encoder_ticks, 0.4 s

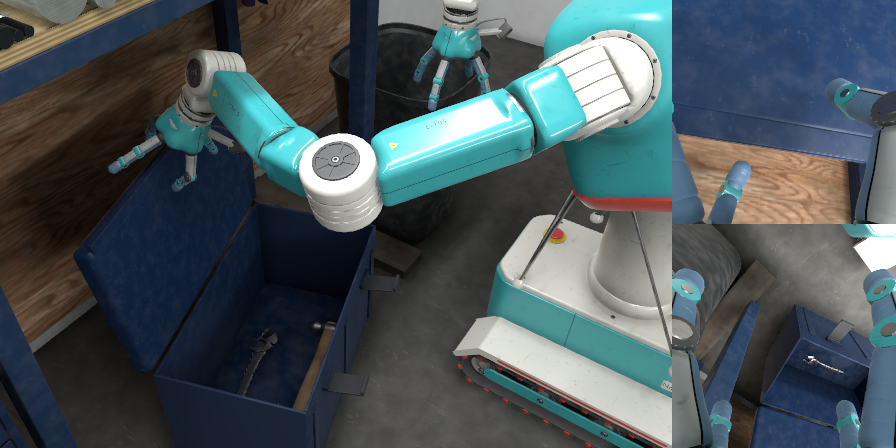R joints 103 26 -67 107 83 -98 11, 418 14 536, 0 0 -100, 0 100 0, 126, tips 0 -73 123, 72 0 123, 0 72 123, -72 0 123. L joints 67 67 -32 80 51 -72 10, 706 476 518, 50 19 -84, -85 28 -45, 79, tips 0 46 123, 96 0 108, 0 -46 123, -97 0 108. Torso joints 38. Camera -49 1055 1188, 43 -61 -66, -82 -57 0
3223,2345,1291,3262,2988,929,2173,126,0,-73,123,72,0,123,0,72,123,-72,0,123,2816,2809,1687,2956,2631,1224,2159,79,0,46,123,96,0,108,0,-46,123,-97,0,108,38

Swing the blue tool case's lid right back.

3222,2345,1290,3261,2987,930,2173,126,0,-73,123,72,0,123,0,72,123,-72,0,123,2604,2934,1747,3311,2451,1265,2436,78,0,46,123,97,0,108,0,-46,123,-97,0,107,38
